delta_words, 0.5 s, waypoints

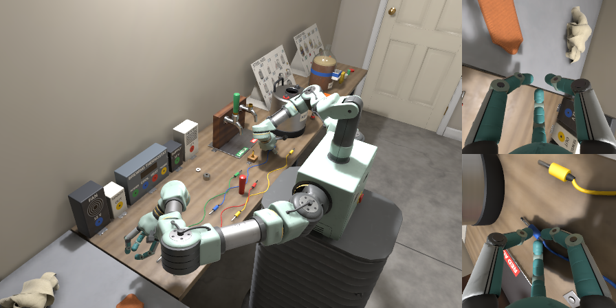R 262 1089 1537, 34 77 54, -41 64 -65, 15, tips 0 -20 146, 13 5 146, -12 5 146. L -269 964 757, -56 77 -30, -68 -64 -36, 23, tips 0 20 146, 17 -10 147, -17 -10 147. Base. Camera 1105, 3 59 80, 100 -5 0

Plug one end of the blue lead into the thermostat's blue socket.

R right 2 down 3 away 1 tipaway 0 close 15t500500500i485496492m518494489 L away 1 tipaway 0 open 1t500500500i500500500m500500500 B500500500
